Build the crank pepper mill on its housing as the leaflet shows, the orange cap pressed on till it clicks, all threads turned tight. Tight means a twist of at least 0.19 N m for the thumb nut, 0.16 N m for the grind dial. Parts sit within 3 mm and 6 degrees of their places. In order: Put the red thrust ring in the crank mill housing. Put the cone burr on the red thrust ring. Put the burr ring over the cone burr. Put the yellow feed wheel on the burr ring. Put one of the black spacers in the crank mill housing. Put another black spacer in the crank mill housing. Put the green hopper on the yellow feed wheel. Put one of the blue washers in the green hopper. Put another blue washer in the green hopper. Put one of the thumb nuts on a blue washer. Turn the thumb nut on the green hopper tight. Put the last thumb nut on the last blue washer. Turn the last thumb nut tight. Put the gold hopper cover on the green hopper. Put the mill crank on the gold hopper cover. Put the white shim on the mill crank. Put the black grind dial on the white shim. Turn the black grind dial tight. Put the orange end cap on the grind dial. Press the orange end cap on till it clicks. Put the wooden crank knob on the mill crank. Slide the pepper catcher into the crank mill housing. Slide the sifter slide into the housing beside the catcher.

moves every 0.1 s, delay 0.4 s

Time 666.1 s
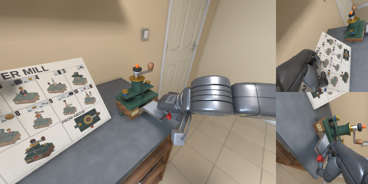C532 R535578324537586535428503570006t519532607i518560608m506545563r490543556l478542551e610532269 L422518293500600500500500400014t517473606i517432608m506456574r490460566l479461559e376524237 E500517

hold
hold
R500498499
hold
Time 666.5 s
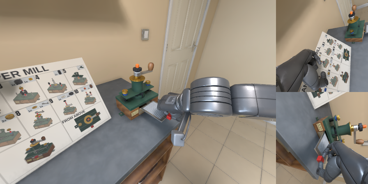C532 R535578324537586535428503570006t518532607i518560608m506545563r490543556l478542551e610533269 L422518293500600500500500400014t517473606i517432608m506456574r490460566l479461559e376524237 E500517

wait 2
R500501497503506503500
R499503494505513505500
R498504492506517506500
R497504492505518506500
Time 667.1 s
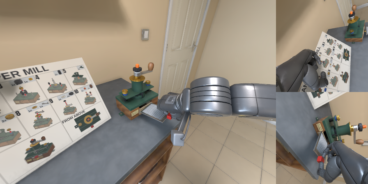C532 R535578324537586535428503570006t517532607i518561609m506545563r490543556l478542551e610532269 L422518293500600500500500400014t517473606i517432608m506456574r490460566l479461559e376524237 E500517

R496504495505515505500
R495504498504512504500
hold
hold
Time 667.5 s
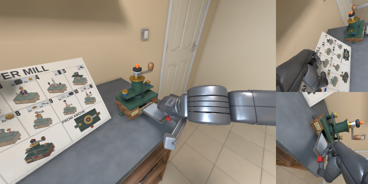C532 R534579322537586534439496579006t517532607i518561609m506545563r490543556l478542551e609532271 L422518293500600500500500400014t517473606i517432608m506456574r490460566l479461559e376524237 E500517

hold
hold
hold
hold
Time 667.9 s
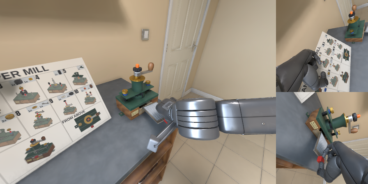C532 R532581321538587532453488588006t517532607i518561609m506545563r490543556l478542551e604532275 L422518293500600500500500400014t517473606i517432608m506456574r490460566l479461559e376524237 E500517

R500500501500501501500
R499500502
R498500503
R498499503
R497499503
R497499503
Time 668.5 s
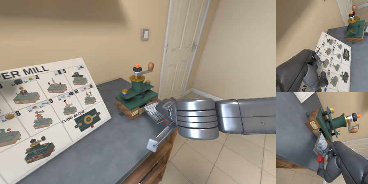C532 R532581321538587532453488588006t517532607i518561609m506545563r490543556l478542551e604532275 L422518293500600500500500400014t517473606i517432608m506456574r490460566l479461559e376524237 E500517

R497497502
R497496501
R497495499501498500500
R497495499501497500500
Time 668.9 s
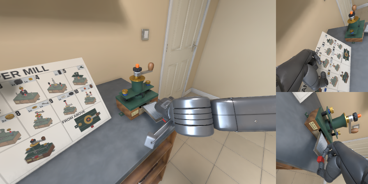C532 R531581323538587531454488588006t517532607i518561609m506545563r490543556l478542551e602532276 L422518293500600500500500400014t517473606i517432608m506456574r490460566l479461559e376524237 E500517

R498496499500495500500t502510495
R499497499500494501500
R500498499500493501500
R501499500500492500500
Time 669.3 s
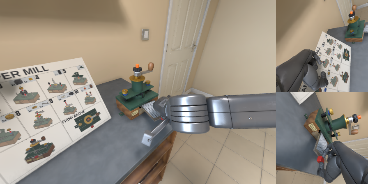C532 R530580324538587532453488588006t517532607i518561609m506545563r490543556l478542551e602531276 L422518293500600500500500400014t517473606i517432608m506456574r490460566l479461559e376524237 E500517

R501499502500491500500
R502499503501492500500
R502499503501493501500
R502499503500495501500
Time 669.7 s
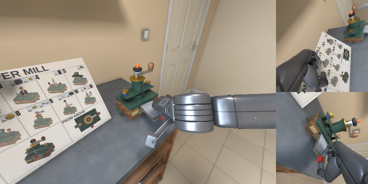C532 R529579324535587535447488584006t517532607i518561609m506545563r490543556l478542551e604532275 L422518293500600500500500400014t517473606i517432608m506456574r490460566l479461559e376524237 E500517

R501499504
R500500504
R500501504501501500500
R500502504e496498502
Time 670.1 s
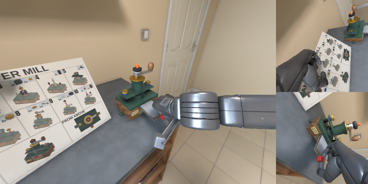C532 R529579325531587538438488578006t518532606i518561609m506545563r490543556l478542551e607534273 L422518293500600500500500400014t517473606i517432608m506456574r490460566l479461559e376524237 E500517

R501501503
R501500501500501500500
hold
hold
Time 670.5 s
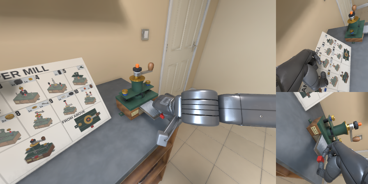C532 R529580328530587539437488577006t517532607i518560609m506545563r490543556l478542551e607535273 L422518293500600500500500400014t517473606i517432608m506456574r490460566l479461559e376524237 E500517

hold
R498499505500501500500
R494500511
R488500517500501500500
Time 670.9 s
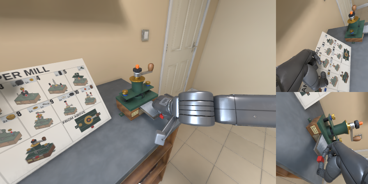C532 R529581329531587538438488577006t517532607i518560608m506545563r490543556l478542551e607535274 L422519293500600500500500400014t517473606i517432608m506456574r490460566l479461559e375525237 E500517

R484500519
R484499518
R488498514
R493498508
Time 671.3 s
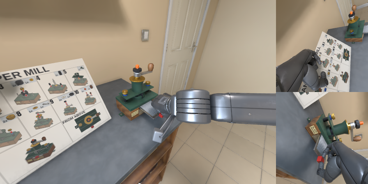C532 R528581331531587538439488578006t517532607i518560608m506545563r490543556l478542551e605535275 L422519293500600500500500400014t517473606i517432608m506456574r490460566l479461559e375525237 E500517

hold
R501499499
hold
hold
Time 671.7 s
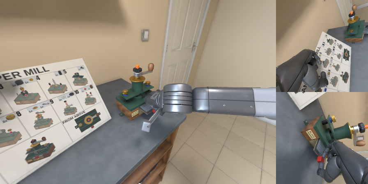C532 R522581339532587537439489578006t517532607i518560608m506545563r490543556l478542551e598535280 L422519293500600500500500400014t517473606i517432608m506456574r490460566l479461559e376525237 E500517

hold
Rt501508496i502490494
Rt500503499i500496498
Rt500499500i500501500
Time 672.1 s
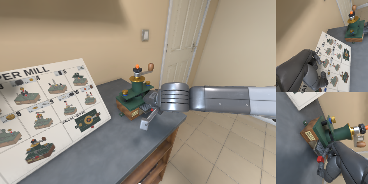C532 R521582339532587538439488578006t517532607i518560608m506545563r490543556l478542551e597535281 L422519293500600500500500400014t517473606i517432608m506456574r490460566l479461559e376525237 E500517

Rt500498500
Rt500497500i500502500
Rt500497500i500502500
Rt500494500i499507499m500499502r500499501l500499501
Rt500497500i499506499m500499505r500499502
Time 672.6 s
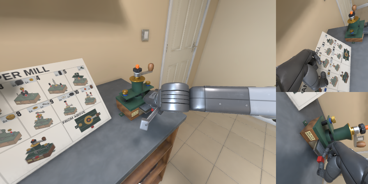C532 R521582339532587538439488578007t517531607i518561609m506545563r490543556l478542551e597535281 L422519293500600500500500400014t517473606i517432608m506456574r490460566l479461559e376525237 E500517

Ri499504499m500498507r500498506l501498505
Rm500499507r500499504l501499504
R501498499m500500506r500498507l501498504
R504492495499500499500r500499505l500500504
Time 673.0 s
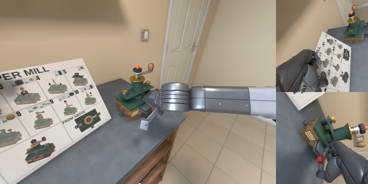C532 R521581339532587538439488578014t517526607i518566608m506545564r490543556l478541551e597535281 L422519293500600500500500400014t517473606i517432608m506456574r490460566l479461559e376525237 E500517

R509487491499499498500
R517488482497498497500m500500501r500500502l500500503
R523496475496498495500i500499500m500500501
R524505474495498494500
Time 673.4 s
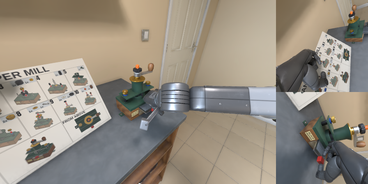C532 R521581339532587538439488578015t517526607i517568608m506543572r490541563l479539556e597535281 L422519293500600500500500400014t517473606i517432608m506456574r490460566l479461559e376525237 E500517

R519512480496498495500
R504514496497499497500
R490511512
R483505519
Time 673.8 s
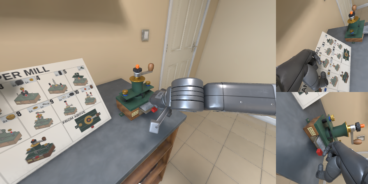C532 R528578332535587535437495577015t517526607i517568608m506544574r490540566l478539560e602533276 L422519293500600500500500400014t517473606i517432608m506456574r490460566l479461559e376525237 E500517

R486501516
R492500509i500501500
hold
hold
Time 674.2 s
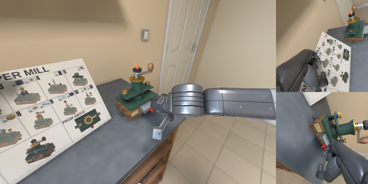C532 R528583332538587533436500576014t517526607i517567607m506544574r490540566l478539560e603534276 L422519293500600500500500400014t517473606i517432608m506456574r490460566l479461559e375525237 E500517

hold
hold
R500498500
R499498502
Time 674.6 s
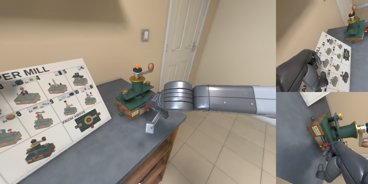C532 R525584335538587532436500577015t517526607i517568608m506544574r490540566l478539560e599534279 L422519293500600500500500400014t517473606i517432608m506456574r490460566l479461559e376525237 E500517

R497498503
R497499503
R497499503
R497499504
R497499504500499500500i500499500
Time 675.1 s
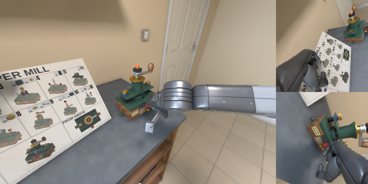C532 R525583336538587532436500576015t517526607i517568608m506544574r490540566l478539560e598534280 L422519293500600500500500400014t517473606i517432608m506456574r490460566l479461559e376525237 E500517

R497499504
R502500498500500500500
Ri499504501
Ri499504501
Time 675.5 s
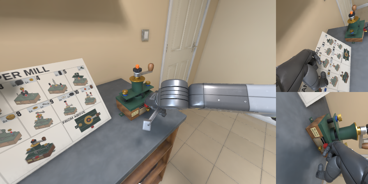C532 R523583338538587533435499576014t517526607i517566607m506544574r490540566l478539560e597534281 L422519293500600500500500400014t517473606i517432608m506456574r490460566l479461559e375525237 E500517

Ri500502501
hold
hold
R506494493
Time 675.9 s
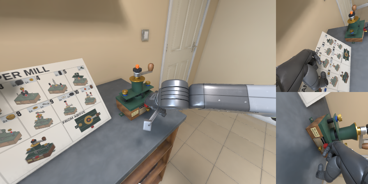C532 R524583337538587533435499576014t517526607i517567608m506544574r490540566l478539560e597535281 L422519293500600500500500400014t517473606i517432608m506456574r490460566l479461559e376525237 E500517

R511487487
R513478485
R511474487i500499500
R507481492i500499499
hold
R501499499
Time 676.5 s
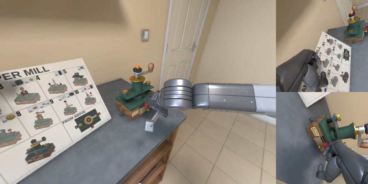C532 R526580334538587533435499576015t517526607i517568608m506544574r490540566l478539560e601533278 L422519293500600500500500400014t517473606i517432608m506456574r490460566l479461559e376525237 E500517

hold
hold
hold
hold
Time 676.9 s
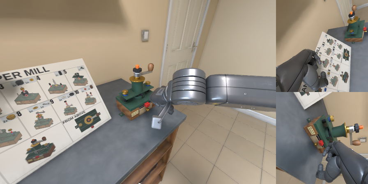C532 R528575332538587533435499576014t517526607i517567608m506544574r490540566l478539560e602531276 L422519293500600500500500400014t517473606i517432608m506456574r490460566l479461559e376525237 E500517

R501499499
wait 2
R511491496
R523481493
R536470489500500500500
R542466487
R545463487
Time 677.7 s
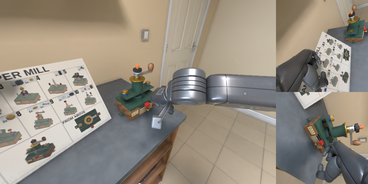C532 R528575332538587533435500576014t517526607i517567607m506544574r490540566l478539560e603531275 L422519293500600500500500400014t517473606i517432608m506456574r490460566l479461559e376525237 E500517

R543464488
R537469490
R528477492e514499480
R515487495
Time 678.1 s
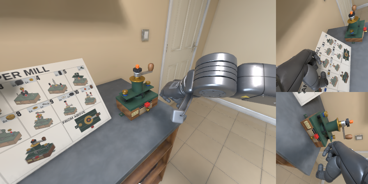C532 R540565328538587533435500576014t517526607i517567607m506544574r490540566l478539560e611530267 L422519293500600500500500400014t517473606i517432608m506456574r490460566l479461559e376525237 E500517

hold
R500499499
hold
hold
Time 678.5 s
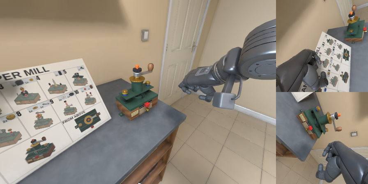C532 R555553324538587533435499576014t517526607i517567607m506544574r490540566l478539560e620530256 L422519293500600500500500400014t517473606i517432608m506456574r490460566l479461559e375525237 E500517

hold
R497502500499503503500
R492506501498507506500
R487511503497511509500
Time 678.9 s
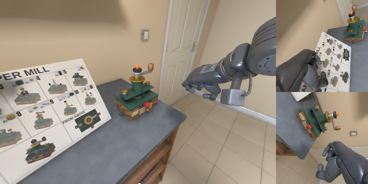C532 R556552324538587532435500576014t517526607i517567607m506544574r490540566l478539560e620530256 L422519293500600500500500400014t517473606i517432608m506456574r490460566l479461559e375525237 E500517

R484513504496514510500
R483515504495515511500
R483515504495515512500
R483515504495515512500
R483514504496516512500
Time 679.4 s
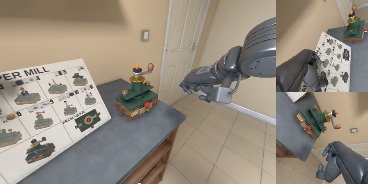C531 R553555325534590527442498581014t517526607i517567607m506544574r490540566l478539560e619530258 L422519293500600500500500400014t517473606i517432608m506456574r490460566l479461559e375525237 E500517

R483515504496516512500
R483515504496516512500
R484516504496515512500
R483515503497515513500e489502511
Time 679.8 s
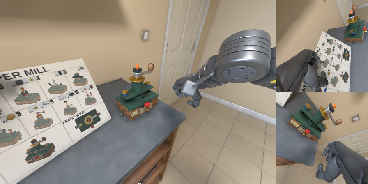C532 R545561326524596515460496592014t517526607i517567607m506544574r490540566l478539560e614530264 L422519293500600500500500400014t517473606i517432608m506456574r490460566l479461559e375525237 E500517

R483516503498515513500e493504509
R483515502499516513500e492503509
R483517502500516513500
R483516502502516513500
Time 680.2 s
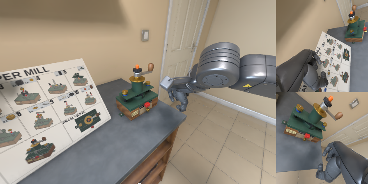C532 R538568328510599505482497598014t517526607i517567607m506544574r490540566l478539560e610531269 L422519293500600500500500400014t517473606i517432608m506456574r490460566l479461559e375525237 E500517

R484517502503515513500
R484516502504515513500
R484515502504515512500
R483516501503516512500
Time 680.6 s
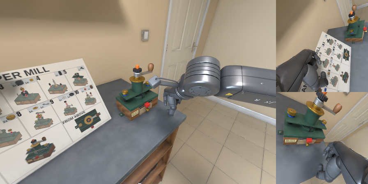C531 R530575329493600503504497600014t517526607i517567607m506544574r490540566l478539560e607533273 L422519293500600500500500400014t517473606i517432608m506456574r490460566l479461559e375525237 E500517

R483516501503516513500
R483516502504515513500
R484516502504515512500
R485515501503514511500
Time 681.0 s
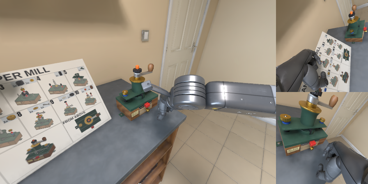C531 R522582331476596512528495596014t517526607i517567607m506544574r490540566l478539560e602537279 L422519294500600500500500400014t517473606i517432608m506456574r490460566l479461559e375525237 E500517

R487512500503512510500
R491508500502509507500
R496504500501505504500
hold
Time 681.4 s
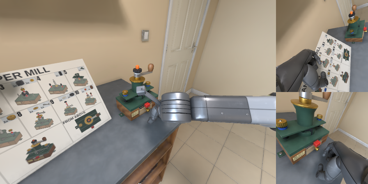C531 R516588332465591521545497589014t517526607i517567607m506544574r490540566l478539560e598541282 L422519294500600500500500400014t517473606i517432608m506456574r490460566l479461559e375525237 E500517

R501499499
hold
hold
R500499500
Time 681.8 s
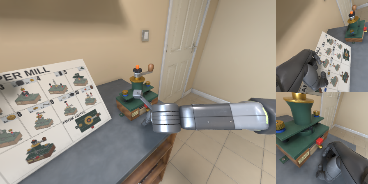C531 R511592333459587528557500582014t517526607i517567607m506544574r490540566l478539560e594545286 L422519294500600500500500400014t517473606i517432608m506456574r490460566l479461559e376525237 E500517

R499499502
R498499503
R498499503
R498499502
R498499503
R498498503
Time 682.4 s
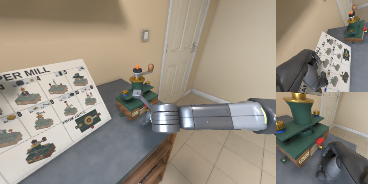C531 R511592334459587528557500582014t517526607i517567607m506544574r490540566l478539560e593545286 L422519294500600500500500400014t517473606i517432608m506456574r490460566l479461559e376525237 E500517

R498498503
R498499502
R498499503
R499499502
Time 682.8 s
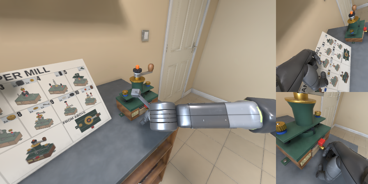C531 R510592335459587528557500582014t517526607i517567607m506544574r490540566l478539560e592545287 L422519294500600500500500400014t517473606i517432608m506456574r490460566l479461559e376525237 E500517

hold
R501499499i500501501
hold
Ri500502501
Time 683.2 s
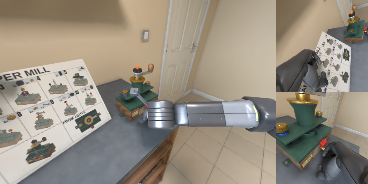C531 R509592336459587528557500582014t517526607i517567607m506544574r490540566l478539560e591545287 L422519294500600500500500400014t517473606i517432608m506456574r490460566l479461559e376525237 E500517

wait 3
R509497491
R518493483
R529481479
R536470482i500499500
